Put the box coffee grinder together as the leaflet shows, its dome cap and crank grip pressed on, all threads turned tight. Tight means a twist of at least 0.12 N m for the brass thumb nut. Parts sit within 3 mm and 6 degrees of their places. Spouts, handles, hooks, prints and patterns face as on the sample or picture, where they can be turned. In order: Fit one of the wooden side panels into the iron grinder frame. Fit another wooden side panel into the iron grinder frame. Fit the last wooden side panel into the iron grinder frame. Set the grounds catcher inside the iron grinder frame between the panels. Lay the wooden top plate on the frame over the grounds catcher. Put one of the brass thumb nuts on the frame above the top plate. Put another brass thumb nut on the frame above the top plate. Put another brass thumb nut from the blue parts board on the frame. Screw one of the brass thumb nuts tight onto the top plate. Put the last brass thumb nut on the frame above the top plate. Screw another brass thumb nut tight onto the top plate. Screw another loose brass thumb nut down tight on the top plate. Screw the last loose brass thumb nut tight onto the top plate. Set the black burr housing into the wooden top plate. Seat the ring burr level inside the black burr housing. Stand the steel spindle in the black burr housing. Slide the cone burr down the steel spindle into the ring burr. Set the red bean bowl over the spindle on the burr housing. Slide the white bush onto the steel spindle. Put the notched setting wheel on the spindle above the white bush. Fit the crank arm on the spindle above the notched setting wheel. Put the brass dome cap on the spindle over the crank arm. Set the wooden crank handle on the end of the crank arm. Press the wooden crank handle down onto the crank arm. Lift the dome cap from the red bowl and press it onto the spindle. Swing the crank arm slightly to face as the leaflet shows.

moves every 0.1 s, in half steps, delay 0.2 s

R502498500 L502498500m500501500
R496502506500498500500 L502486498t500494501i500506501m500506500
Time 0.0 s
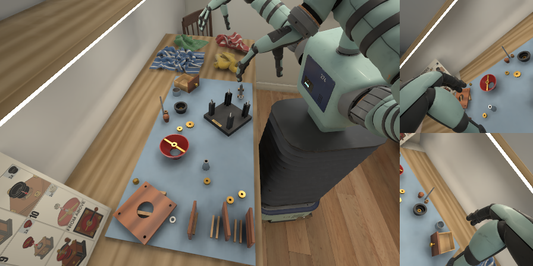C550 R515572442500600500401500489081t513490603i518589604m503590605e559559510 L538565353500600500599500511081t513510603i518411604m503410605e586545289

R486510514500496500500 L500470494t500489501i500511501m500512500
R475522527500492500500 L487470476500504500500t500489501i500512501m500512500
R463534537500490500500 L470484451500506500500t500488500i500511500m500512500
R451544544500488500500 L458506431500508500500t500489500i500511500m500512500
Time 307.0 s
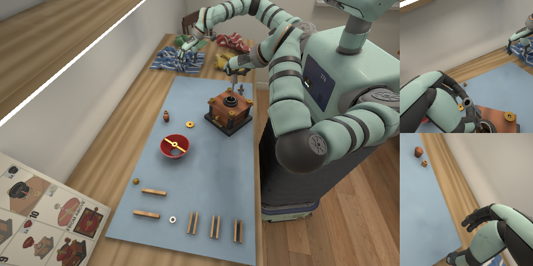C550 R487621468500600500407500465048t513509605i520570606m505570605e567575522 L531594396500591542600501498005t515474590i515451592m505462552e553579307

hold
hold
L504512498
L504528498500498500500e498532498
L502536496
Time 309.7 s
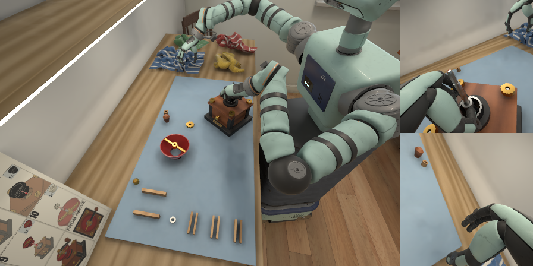C550 R487621468500600500407500465048t513509605i520570606m505570605e567575522 L530619396500591542600501498009t515477590i515448592m505462552e555600305

Li500498500m500501506
L504494500m500500505
L504480498
L502460498
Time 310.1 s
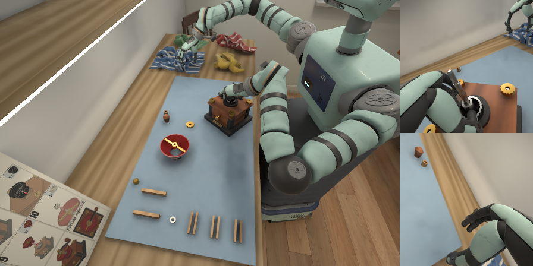C550 R487621468500600500407500465048t513509605i520570606m505570605e567575522 L530619396500591542600501498015t514480590i514442591m505464558e555601305

L502434498m500500501
L502416500
L504410500
L504412498
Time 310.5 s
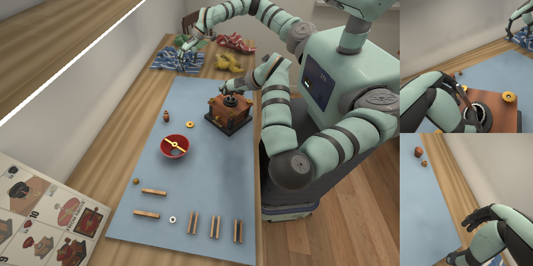C550 R487621468500600500407500465048t513509605i520570606m505570605e567575522 L530611396500591542600501499015t514480590i514442592m505464562e554593306

L504432498e500460506
L502454498
L502476498
hold
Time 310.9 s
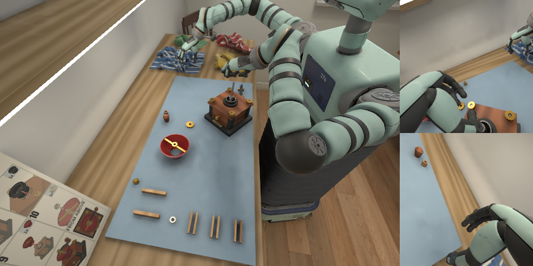C550 R487621468500600500407500465048t513509605i520570606m505570605e567575522 L531594396500591542600501498014t514480590i514442592m505464562e553579307

hold
hold
Lt500500501i500499501m500500501
Lt500505507i500493508m499499510
Lt500516513i501481513m499488530
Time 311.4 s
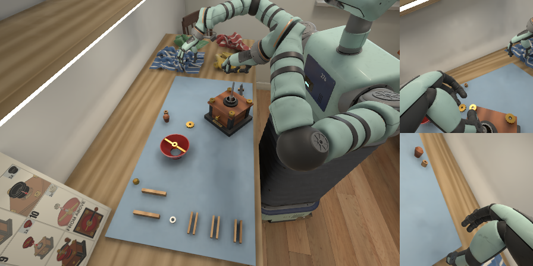C550 R487621468500600500407500465048t513509605i520570606m505570605e567575522 L531591396500591542600501498014t514480590i514442592m505464562e553577307

Lt500525512i503475511m499468539
Lt501526506i505478504m501451532
Lt498517501i503490500m501462515
Li503495499m501476502
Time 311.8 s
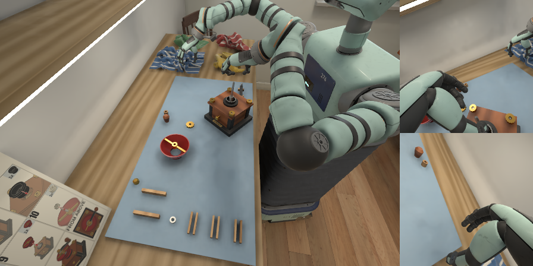C550 R487621468500600500407500465048t513509605i520570606m505570605e567575522 L531591396500591542600501498054t514499604i516419605m504446598e553577307

Lm500489499
hold
hold
hold
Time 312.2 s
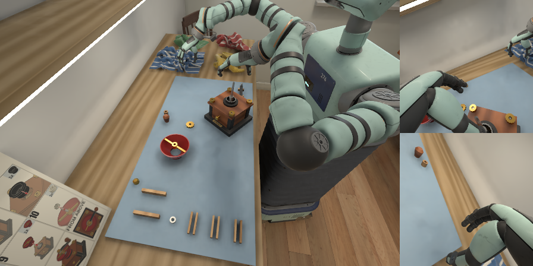C550 R487621468500600500407500465048t513509605i520570606m505570605e567575522 L531591396500591542600501498081t513510603i519411604m505413605e553577307

L500480496500498500500t500490501i500506501m500507500
L494464490498496498500t500484501i500511501m500512500
L477462477494488494500t500485501i500514501m500512500
L461472463490478492500t500488500i500512500m500512500
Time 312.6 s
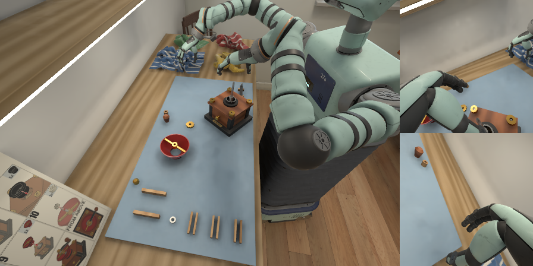C550 R487621468500600500407500465048t513509605i520570606m505570605e567575522 L530588396500591542600501499078t513505604i520414605m505415605e553576307

L450492454488472490500t500487500i500511500m500512500
L444510448486470488500t500488500i500511500m500512500e502492500
L442524446486468490500t500494500i500511500m500511500
L442534446484468493500t500497500i500505500m500505500
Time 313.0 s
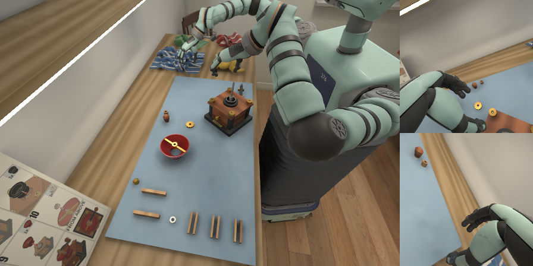C550 R487621468500600500407500465048t513509605i520570606m505570605e567575522 L520585387500594534598494516046t513489605i520430605m505430605e556568307

L444538446484468493500t500501500i500501500m501500500
L444540448486468492500t500494499i500502499m500502499
L444546448486468494500t500499500i500502500m500502500
L442550446484468495500t500496500i500503500
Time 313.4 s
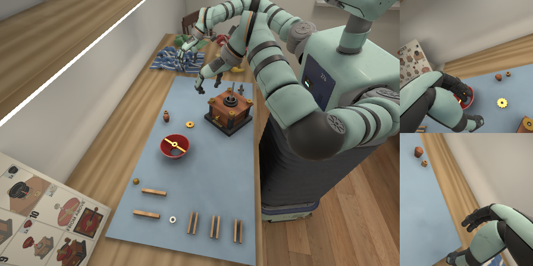C550 R487621468500600500407500465048t513509605i520570606m505570605e567575522 L509592377500597524592491538035t513484605i520437606m505437605e555568307

L442552446484466497500t501490498i500506499m500505499e483526521
L444554448484466499500t500501500i501500500m501500500
L444562450484468499500m500499500
L446566452486470498500i500497501m500498501
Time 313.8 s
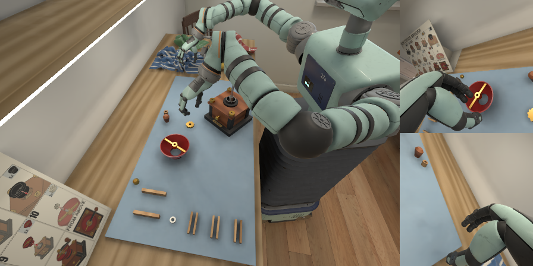C550 R487621468500600500407500465048t513509605i520570606m505570605e567575522 L494605363500599512577492563024t513477604i520442605m505441604e553571310

L455570458488474500500
L465568467490480502500
L481556479492488502500
L494538490496494502500
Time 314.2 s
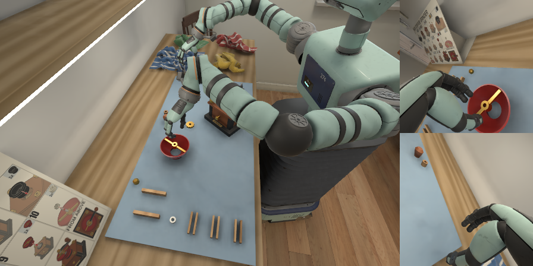C550 R487621468500600500407500465048t513509605i520570606m505570605e567575522 L483618354501600503564497577031t513482604i520439606m505439605e549577316

L500518496
hold
hold
hold
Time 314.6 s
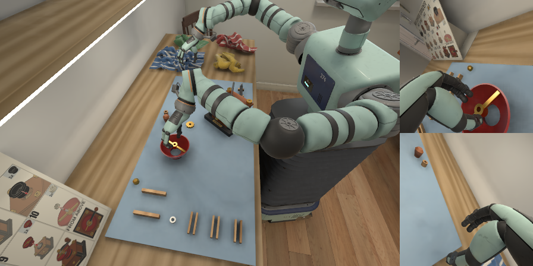C550 R487621468500600500407500465048t513509605i520570606m505570605e567575522 L480627351500600500559500581031t513483604i520439606m505439605e548582318

L502510500
L504522500t500497500i500504500m500503500
L504524498t500495500i500506500m500505500
L504520498t500495500i500506500m500505500
L502512498500498500500t500495500i500507500m500505500
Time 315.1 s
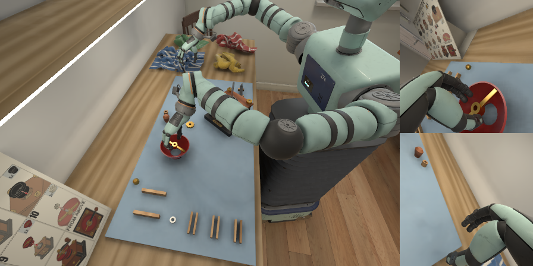C550 R487621468500600500407500465048t513509605i520570606m505570605e567575522 L480630352500600500559500581030t513482604i520439606m505439605e548584318

Lt500496500i500507500m500505500
Lt500496500i500507500m500505500
Lt500496500i500507499m500505500
Lt500501500i500502499m500505500
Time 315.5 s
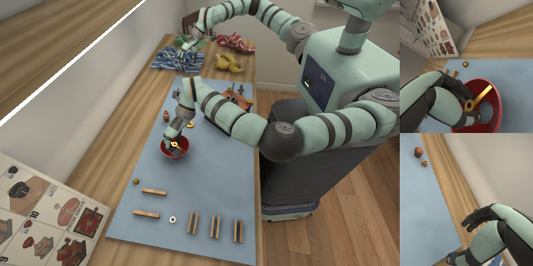C550 R487621468500600500407500465048t513509605i520570606m505570605e567575522 L480633351500600499558500581019t513477604i520447606m505445605e548586318

Lt500499500i500502499m500501500
Lt501491497i499505498m500503498
Lt502483495i498508498m500505497
hold
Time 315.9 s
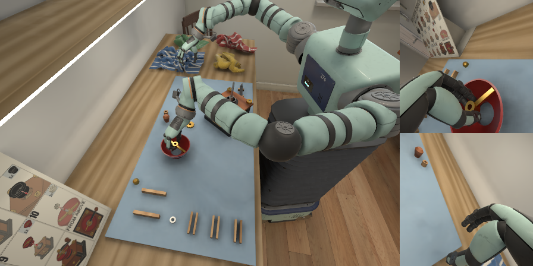C550 R487621468500600500407500465048t513509605i520570606m505570605e567575522 L480633351500600500558500581014t513477605i520451606m505450606e548586318

Lt501486496m499506497
L504494498i499508497
L504480500
L506462502
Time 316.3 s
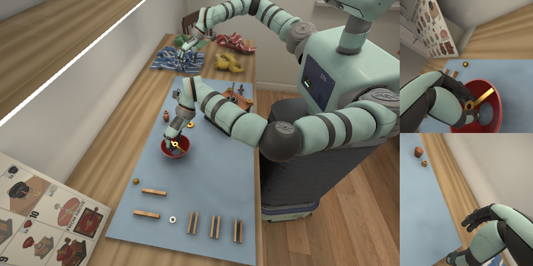C550 R487621468500600500407500465048t513509605i520570606m505570605e567575522 L480633351500600500558500581011t513474604i520452606m505450605e548586318

L514442508
L525424517
L537416529500502500500t502485495
L545416536500504500500t502483495i498508497m500507497
